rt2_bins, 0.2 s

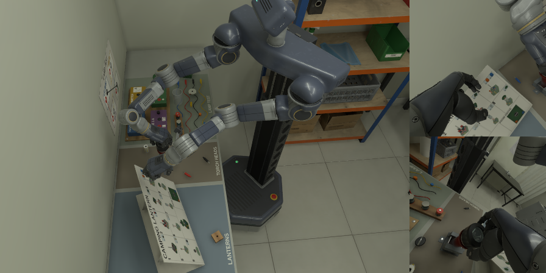R 488 -189 192, 0 1 -100, -75 66 1, 42, tips 15 8 124, 15 86 126, 7 43 74, -10 41 66, -22 40 59. L 614 -7 298, 0 0 -100, -79 61 0, 50, tips 15 -14 124, 24 -79 125, 6 -80 126, -10 -40 66, -21 -39 59. Base. Camera 871 578 1379, -38 -45 -81, -77 64 0

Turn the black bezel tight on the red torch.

0 128 128 128 128 128 128 160 128 130 128 128 126 128 128 128 128 128 128 128 128 128 128 128 128 128 128 128 128 121 128 128 128 128 128 128 128 128 128 128 128 128 128 128 128 128 128 128
